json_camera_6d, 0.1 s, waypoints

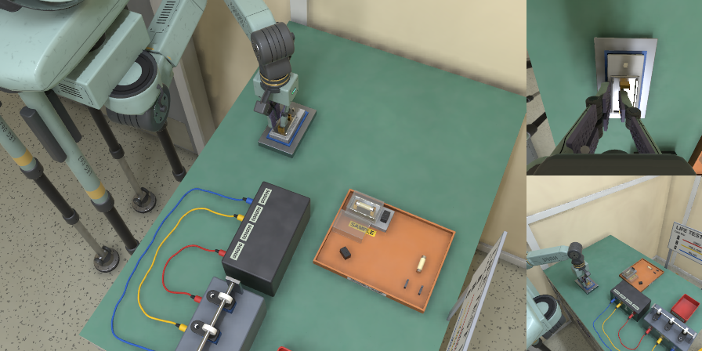R 37 -134 1312, 8 51 86, 89 35 -28, 13. Base. Camera 1118, -7 -51 -86
{"arm": {"position": [0.037, -0.134, 1.312], "rotation": [0.441, -0.790, 0.426, 0.894, 0.347, -0.283], "gripper": 0.013}, "base": [0.000, 0.000, 0.000]}

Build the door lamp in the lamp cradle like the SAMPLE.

{"arm": {"position": [0.036, -0.133, 1.313], "rotation": [0.441, -0.789, 0.426, 0.894, 0.348, -0.282], "gripper": 0.013}, "base": [0.000, 0.000, 0.000]}
